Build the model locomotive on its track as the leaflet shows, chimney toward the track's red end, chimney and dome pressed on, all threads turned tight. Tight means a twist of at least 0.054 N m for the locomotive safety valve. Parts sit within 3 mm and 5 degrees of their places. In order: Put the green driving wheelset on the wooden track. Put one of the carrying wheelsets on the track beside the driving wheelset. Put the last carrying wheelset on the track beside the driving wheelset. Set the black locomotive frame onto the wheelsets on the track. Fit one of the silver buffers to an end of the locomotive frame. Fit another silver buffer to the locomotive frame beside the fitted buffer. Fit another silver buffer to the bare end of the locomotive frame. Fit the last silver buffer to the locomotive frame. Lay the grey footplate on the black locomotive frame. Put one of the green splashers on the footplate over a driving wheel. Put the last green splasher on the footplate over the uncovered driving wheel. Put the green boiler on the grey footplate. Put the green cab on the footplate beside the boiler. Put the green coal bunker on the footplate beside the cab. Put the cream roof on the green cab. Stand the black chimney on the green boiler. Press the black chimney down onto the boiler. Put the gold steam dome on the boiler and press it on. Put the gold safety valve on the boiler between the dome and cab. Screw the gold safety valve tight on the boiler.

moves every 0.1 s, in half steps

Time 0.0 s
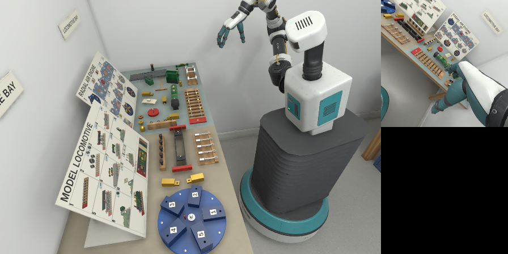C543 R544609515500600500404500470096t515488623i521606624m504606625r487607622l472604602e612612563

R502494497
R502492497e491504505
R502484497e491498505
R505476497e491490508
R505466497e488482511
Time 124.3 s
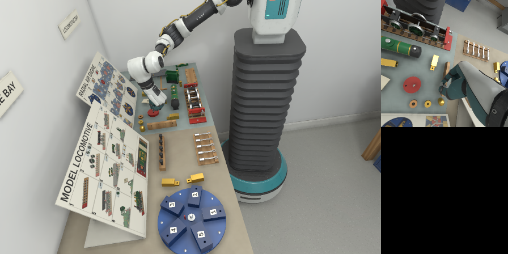C543 R448652451460589520587544479000t515537624i516559625m507545564r490541557l478542551e471596518

R528498494510534516500
R529498495508536516500
R528498494506536515500
R527498496505536517500
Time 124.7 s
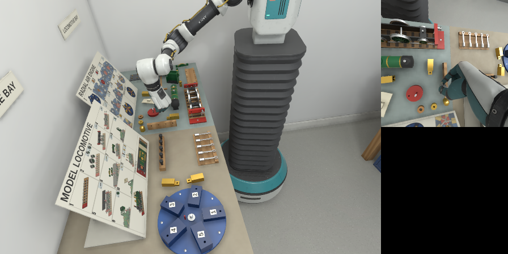C543 R453652450457583535574554461000t515537624i516559625m507545564r490541557l478542551e475603516

R527498496505536517500
R525498497503536515500
R524498496500536516500
R522498497499536514500
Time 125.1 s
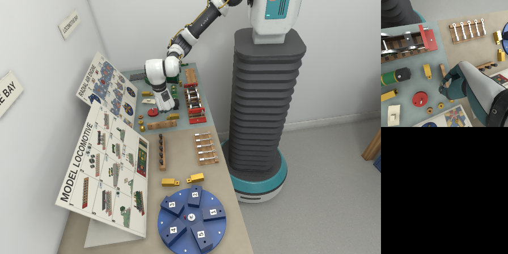C543 R457652450459578547555562445000t515537624i516559625m507545564r490541557l478542551e480608515

R522498497499534514500
R522498497496534515500
R524498496496536515500
R522498497494536513500
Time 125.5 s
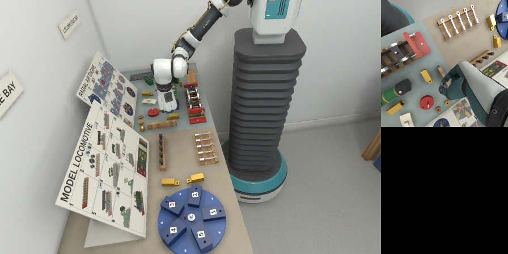C543 R462652450464576555533565432000t515537624i516559625m507545564r490541557l478542551e484613515

R522496497494536513500
R521496499492536514500
R522498497490538513500
R521498499490538513500
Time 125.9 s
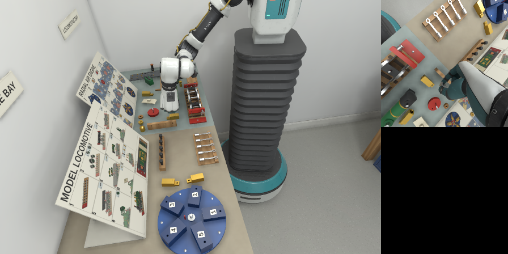C543 R466652449472576558508562422000t515537624i516559625m507545564r490541557l478542551e487616515

R522496497490536513500
R521496499488536511500
R521496499488536511500
R518496499488536511500
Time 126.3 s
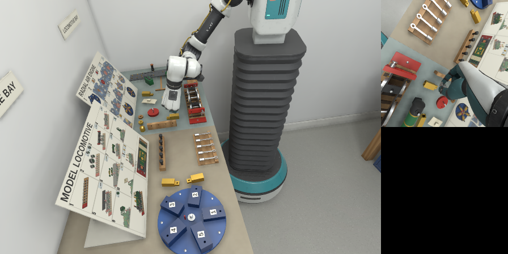C543 R470652449481579558483556419000t515537624i516559625m507545564r490541557l478542551e491620517

R518496499487534510500
R518496499486534512500
R521496499484534510500
R521496499485536509500
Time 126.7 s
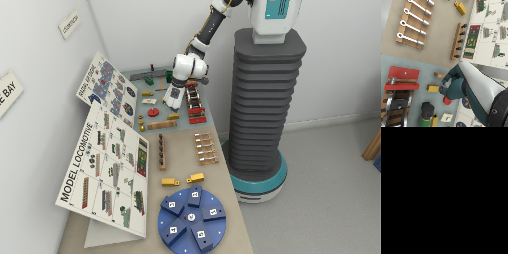C543 R474652449489584553459545420000t515537624i516559625m507545564r490541557l478542551e496623518

R520496501485536509500
R520496501484534510500
R520498501483534509500
R520496501483534509500
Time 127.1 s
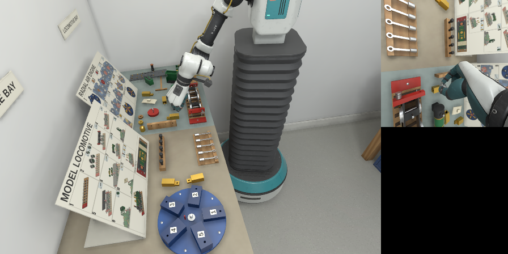C543 R478652449496590544438533429000t515537624i516559625m507545564r490541557l478542551e502627520

R519496502482536506500
R520496501482534506500
R519496502481534508500t500508497r500501500
R520498501481534508500
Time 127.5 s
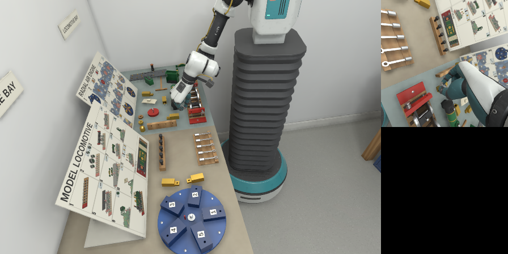C543 R482652449501595532421520443000t515537624i516559625m507545564r490542557l478542551e509630521

R520498501481534508500
R520496501481534508500
R520496501479534507500
R520498501479534507500
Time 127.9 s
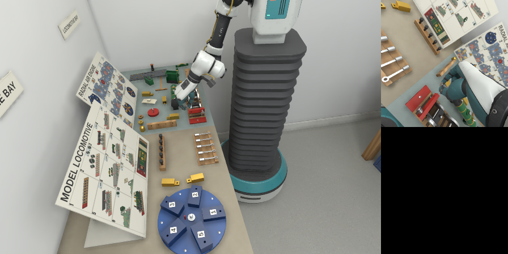C543 R485652449503598517408509461000t515537624i516559625m507545564r490542557l478542551e518634522

R519502502479534507500
R519510502482532506500
R519522502483528505500
R516536502486522504500
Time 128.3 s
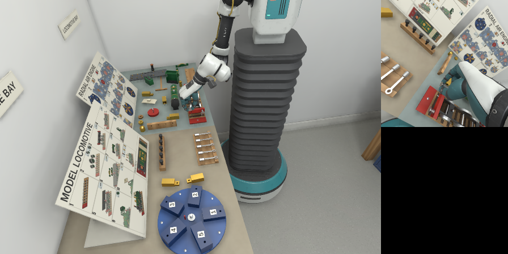C543 R489655449501600504402502481000t515537624i516559625m507545564r490542557l478542551e528636523

R512546502491516505500
R506546499495510503500
R504538498
R503520500498502499500
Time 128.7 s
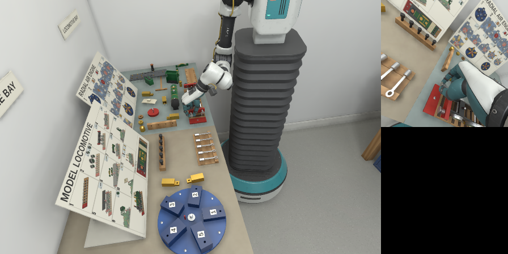C543 R490664449500600501401500487000t515537624i516559625m507545564r490542557l478542551e534637527

R503506500
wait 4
R502498497
R501498496
hold
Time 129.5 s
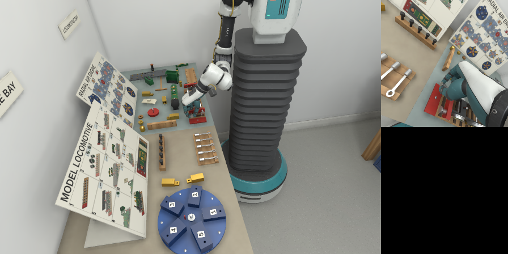C543 R490665448501600500401501488000t515537624i516559625m507545564r490542557l478542551e534637527

hold
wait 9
R504498501
R505498504502502501500t501507498
R505498507504504501500
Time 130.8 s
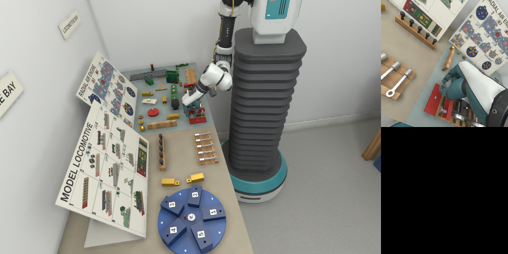C543 R490665449500600501401500488000t515537624i516559625m507545564r490542557l478542551e534637527

R502498507504506501500
R502498507504504501500
R503498510
R503498510502502501500
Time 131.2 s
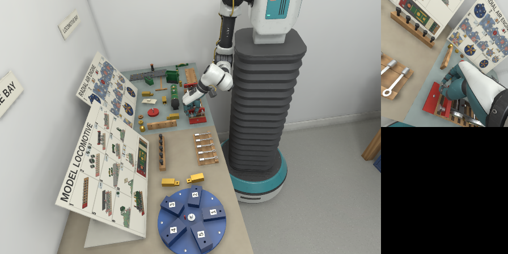C543 R490665451500600503400500491000t515537624i516559625m507545564r490542557l478542551e535637527

R501498511
R503498510
R501498508
R501496508
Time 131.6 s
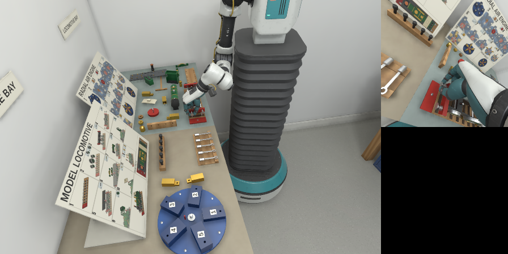C543 R490665453499600503400500491000t515537624i516559625m507545564r490542557l478542551e535637529

R501496508
R501498506
hold
hold
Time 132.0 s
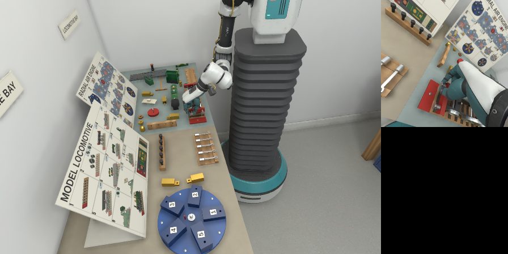C543 R490665454499600503400500491000t515537624i516559625m507545564r490542557l478542551e534637530

hold
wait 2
Rt501503499i501496499
Rt500499500i500499500
Rt500498500i500502500
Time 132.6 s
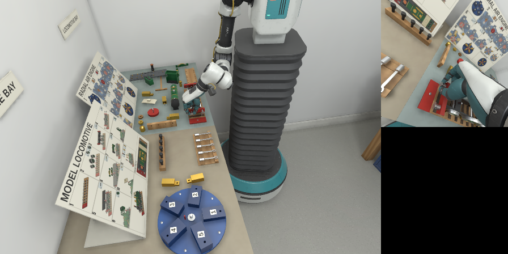C543 R490665454499600503400500491001t515536624i516559625m507545564r490542557l478542551e534637530

Rt500496500i499504500
Rt500493500i499506500m500500502r500500502l500499501
Rm500499505r500500504l500498504
Rm500500504r500499503l500499503
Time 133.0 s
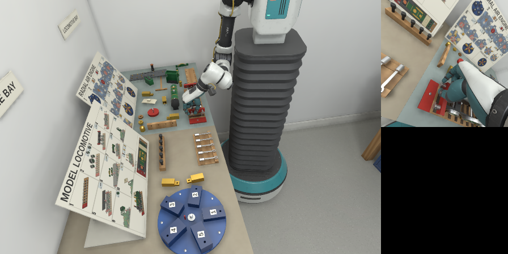C543 R490665454499600503400500491010t515530624i515565626m507545566r490542559l478541553e534637530

Rm500499506r500497504l501499505
Rm500500505r500498504l501499504
Ri500499500m500499504r500498503l501499504
R503486500m500500502r500500502l500500502
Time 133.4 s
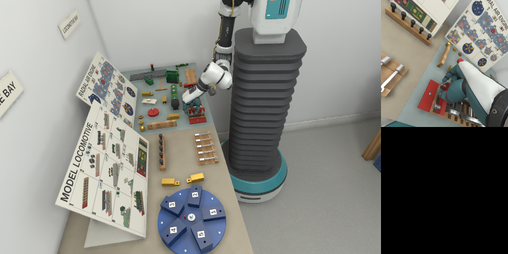C543 R490665454499600503400500491011t515528624i515566626m507544572r490540564l479539558e534637530

R503466500m499500502r500500502l500500502
R501452498
R501454498
R493464499r500501501
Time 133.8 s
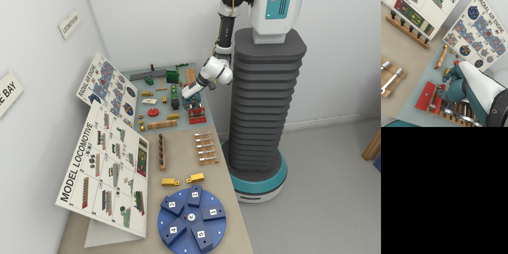C543 R490658454500600503400500492011t515528624i515565626m506543574r490540565l478539560e533637528

R480472502503502500500
R469480503504506498500
R466488504504506498500
R459494503503508500500
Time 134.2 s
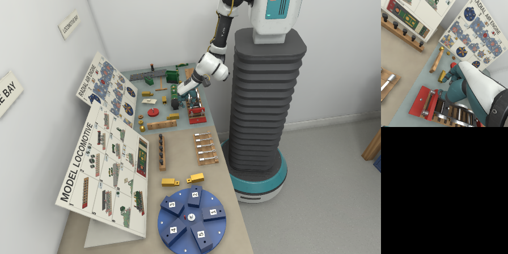C543 R484654455501600505400501494011t515528624i515565626m506543574r490540566l479539560e523635527

R447496506504510498500
R438496507504514498500
R435496507504514498500
R444498506504514498500
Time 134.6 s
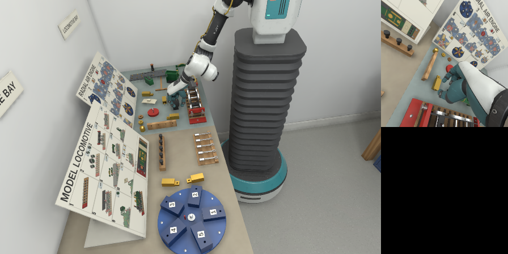C543 R472654456502600507400502503011t515528624i515565626m506543574r490540566l479539560e505628529

R455498505503512500500
R457496506503514500500
R445496508503518500500
R438496507503520500500
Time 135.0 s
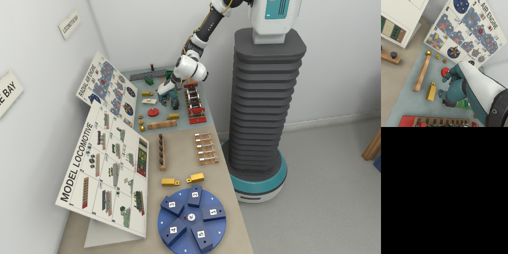C543 R462654458504599509401503513011t515528624i515565626m506543574r490540566l479539560e493620529

R444498506503518500500
R453496504503516500500
R459496503502516501500
R454496507500520503500
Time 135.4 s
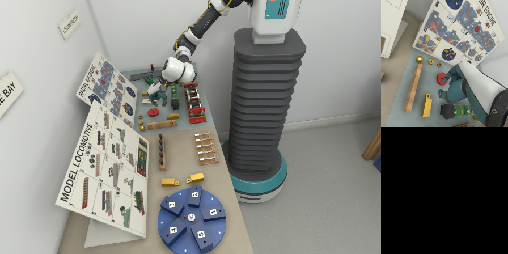C543 R451654459506599510403503525011t515528624i515565626m506543574r490540566l479539560e485613528

R440498508500526503500
R428496509503530502500
R431496509503530502500
R444498509500526503500
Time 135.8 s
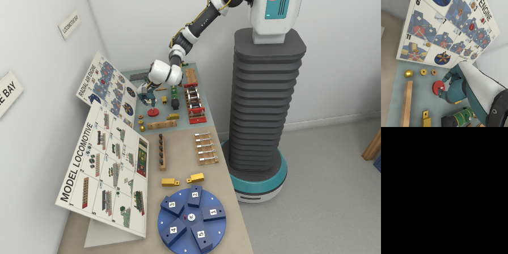C543 R437654461507599510410501544011t515528624i515565626m506543574r490540566l479539560e480609523

R459496506500518503500
R478496503500510503500
R493496502
hold
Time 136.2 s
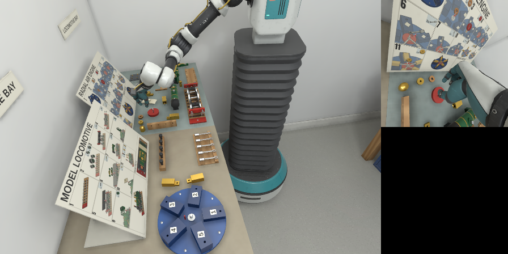C543 R431654462506599510414500552011t515528624i515565626m506543574r490540566l479539560e480608520

hold
hold
hold
Rt500496501i500506501m500500504
Rt500484502i501519502m499502520
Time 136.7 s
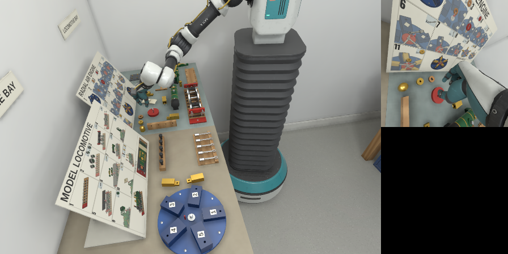C543 R431654462506599510414500552014t515526625i515569626m506543576r490540566l479539560e480608520

Rt500470501i504531501m499522542
Rt501465498i507530498m499555545
Rt501474497i506522496m501555530
Ri505511497m501543510
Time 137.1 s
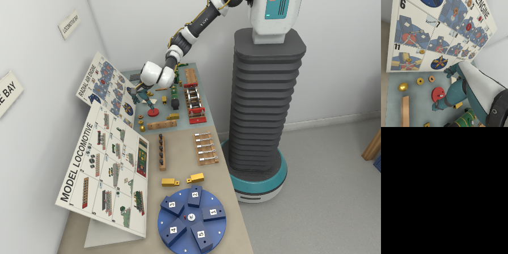C543 R431654462506599510414500552091t515491624i521600626m505594625r490540566l479539560e480608520

Rm501519501
Rm501508500
hold
B500500493
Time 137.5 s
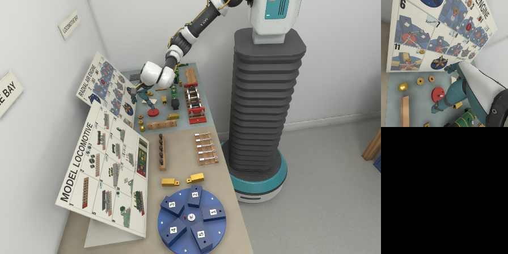C543 R431654462506599510414500552096t515488623i524606624m506606626r490540566l479539560e480608520

B500500480
R503496500 B499500466
B499500453
B499500443
